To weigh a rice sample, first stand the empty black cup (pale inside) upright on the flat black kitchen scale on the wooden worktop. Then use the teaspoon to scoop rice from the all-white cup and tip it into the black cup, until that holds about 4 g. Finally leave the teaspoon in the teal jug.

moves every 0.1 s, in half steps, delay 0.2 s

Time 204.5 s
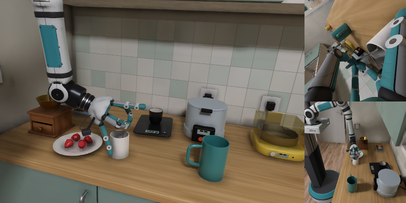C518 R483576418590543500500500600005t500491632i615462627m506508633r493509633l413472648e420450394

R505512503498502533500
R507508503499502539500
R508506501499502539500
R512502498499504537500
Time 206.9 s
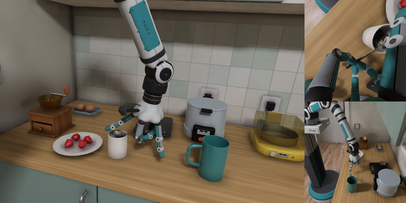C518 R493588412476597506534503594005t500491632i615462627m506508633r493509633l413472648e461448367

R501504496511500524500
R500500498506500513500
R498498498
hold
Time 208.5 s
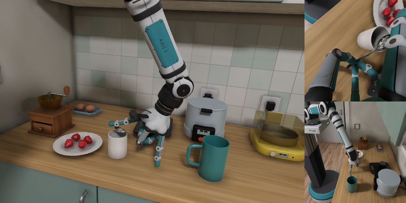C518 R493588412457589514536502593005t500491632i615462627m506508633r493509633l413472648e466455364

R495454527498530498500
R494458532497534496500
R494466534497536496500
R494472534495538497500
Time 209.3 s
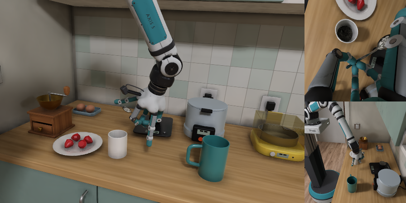C518 R492575426472592527576504565005t500491632i615462627m506508633r493509633l413472648e458441365

R494486534496538499500
R494488536496538499500
R494488536496538499500
R494490536496538499500
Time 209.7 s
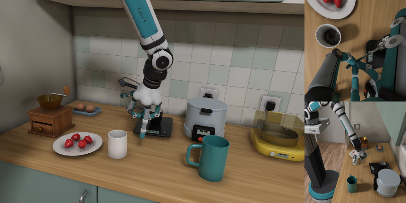C518 R491573434481593531591505540005t500491632i615462627m506508633r493509633l413472648e454438368

R494492534496538499500
R494494534494538499500
R494494536494538501500
R494496536496538501500
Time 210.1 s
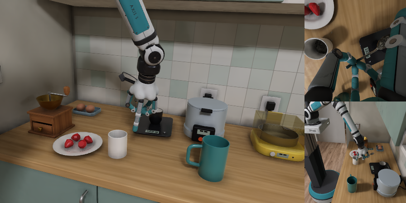C518 R491571442491595531599505513005t500491632i615462627m506508633r493509633l413472648e449437371

R496496535496538501500
R494498536496540501500
R494498536496540503500
R494500536494538503500
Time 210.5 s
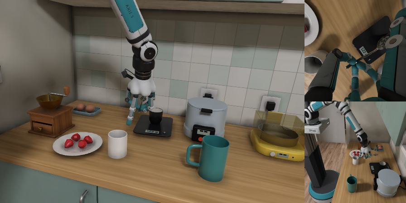C518 R490571450499596529598506484005t500491632i615462627m506508633r493509633l413472648e446439376

R494502536494538503500
R494506536496538503500
R496506535496538503500
R496508533496540503500
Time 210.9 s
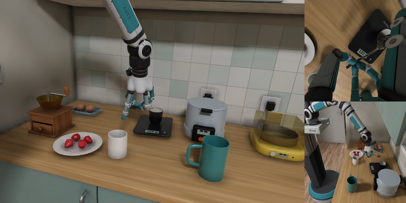C518 R489572458504597524590507456005t500491632i615462627m506508633r493509633l413472648e443443380

R496510535496540503500
R496518535497538505500
R496526535499538504500
R496532531501534508500
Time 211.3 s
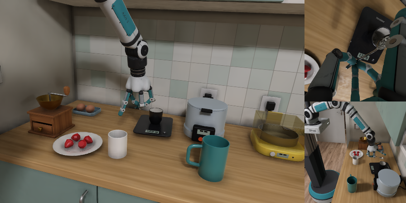C518 R488576467508598519570508429005t500491632i615462627m506508633r493509633l413472648e441451386

R494532525504530511500
R495524517511524516500
R494512511516518523500
R497500507521514527500
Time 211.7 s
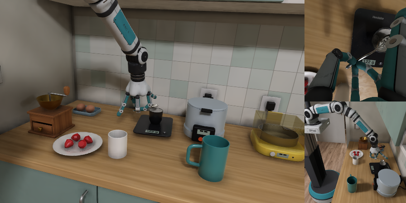C518 R487582473504598521555515418005t500491632i615462627m506508633r493509633l413472648e442461388

R497494505525512528500
R499490504525510528500
R499488504525510528500
R499490504527510528500
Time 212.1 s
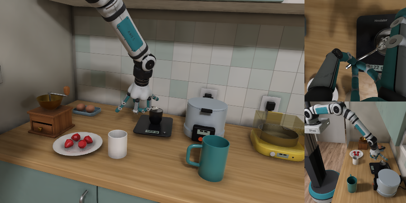C518 R486581475485591539539542418005t500491632i615462627m506508633r493509633l413472648e447462385

R499492504527512528500
R500492502527512526500
R500492502529512525500
R500494500529512525500
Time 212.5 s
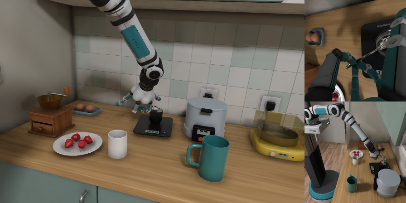C518 R486580477474579555524561425005t500491632i615462627m506508633r493509633l413472648e453464382

R502496498529512525500
R502494498531512523500
R502494498531512523500
R502494498531510523500
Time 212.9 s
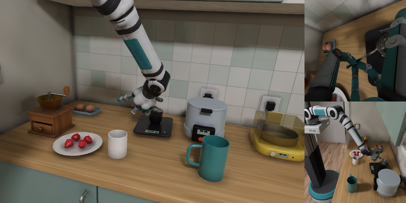C518 R486579477467560573505579438005t500491632i615462627m506508633r493509633l413472648e457469379

R502496498530510521500
R502494498532512521500
R501494496532512519500
R501496494528510517500
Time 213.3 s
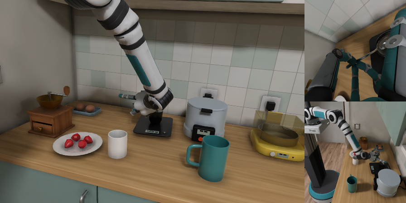C518 R487577478466536587487590458005t500491632i615462627m506508633r493509633l413472648e460477376

R501498496523508514500
R500498498514506508500
R498498498507502503500
R496496499502500502500
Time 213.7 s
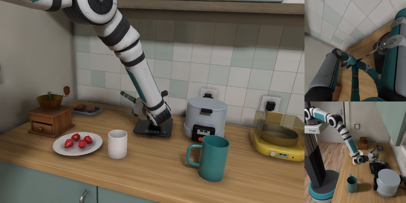C518 R487576477469518593476594474005t500491632i615462627m506508633r493509633l413472648e461484375

hold
hold
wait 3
R500486498
R500472498
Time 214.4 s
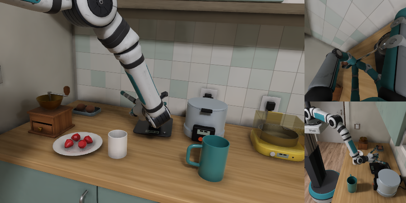C518 R487576478469517594475594475005t500491632i615462627m506508633r493509633l413472648e461485376

R505456493498504502500
R511444484496508509500
R526440467491516518500
R542446452486524525500
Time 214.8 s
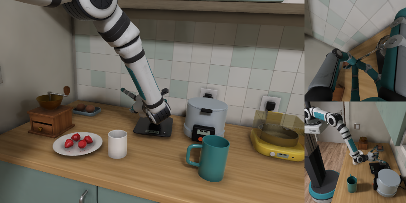C518 R488570477471517594473593475005t500491632i615462627m506508633r493509633l413472648e462475375

R556454437483532532500
R562458430482536536500
R566462427484538537500
R568464429486540537500
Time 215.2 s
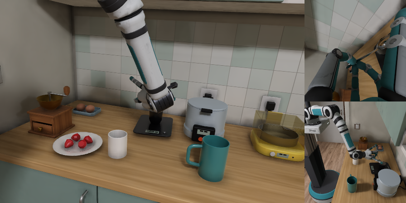C518 R499559466486523596450582473005t500491632i615462627m506508633r493509633l413472648e464457368

R568466429488540537500
R566466427492540534500
R568470427494542534500
R568472427496542533500
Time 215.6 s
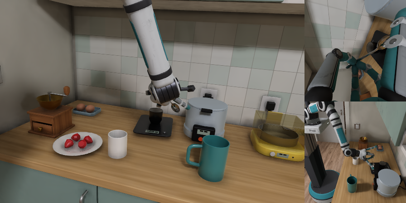C518 R516551448510532594421559488005t500491632i615462627m506508633r493509633l413472648e465445359

R568474427498542533500
R568476427500544533500
R570480426504544532500
R570482426506544531500
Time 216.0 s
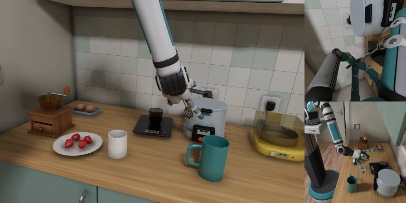C518 R530547434528538588409540511005t500491632i615462627m506508633r493509633l413472648e465436351

R570484426507544529500
R570484426509544529500
R569488424511544528500
R568492427511544526500
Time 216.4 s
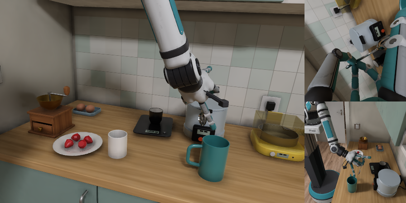C518 R546544418546542578411517543005t500491632i615462627m506508633r493509633l413472648e465432344

R561498436513540524500
R549506446511532518500
R530510464506522511500
R513510481503512506500
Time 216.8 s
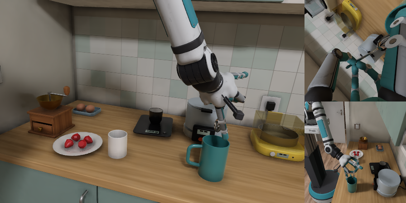C518 R561543403559546566427495568005t500491632i615462627m506508633r493509633l413472648e467433340

R503506493
hold
hold
hold
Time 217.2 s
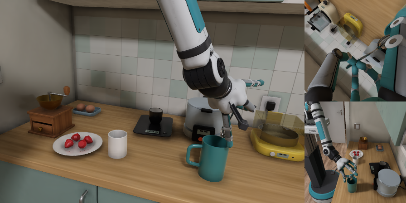C518 R565546399562547563433491574005t500491632i615462627m506508633r493509633l413472648e468434340

hold
hold
R496494499
hold
R496496499
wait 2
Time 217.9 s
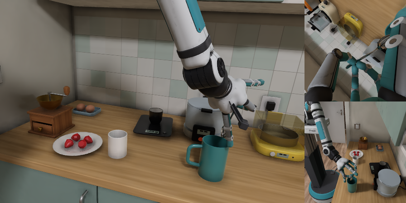C518 R565545399562547562433491574005t500491632i615462627m506508633r493509633l413472648e468434340

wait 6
R496512499
R494528499
R494548499
R494560499
